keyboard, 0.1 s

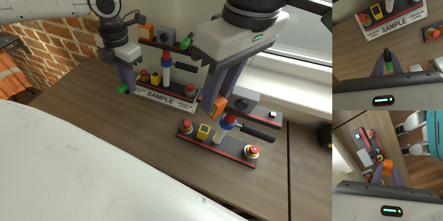R 101 252 205, -1 100 -1, -83 -1 -56, 29. L -130 375 374, -1 100 1, 79 1 -61, 25. Base. Head 28 54. Camera 514, 0 81 59, 100 0 0

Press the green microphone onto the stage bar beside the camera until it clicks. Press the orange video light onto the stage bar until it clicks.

R> d2 r2 w14 q7 x10 L> d18 r7 s6 q3 x24
